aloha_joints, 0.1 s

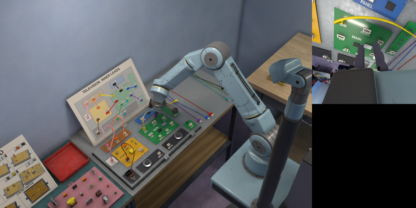R joints 5 42 25 103 -36 36 -7, 594 127 105, 16 9 -98, 54 -84 1, 20. Torso joints 573. Base. Camera -267 877 1343, 53 -46 -71, -71 -70 -7
[0.087, 0.725, 0.438, 1.794, -0.628, 0.624, -0.121, 0.28, 0.573, 0.000, 0.000, 0.000]

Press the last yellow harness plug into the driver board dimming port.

[0.132, 0.796, 0.456, 1.659, -0.686, 0.887, -0.459, 0.28, 0.573, 0.000, 0.000, 0.000]
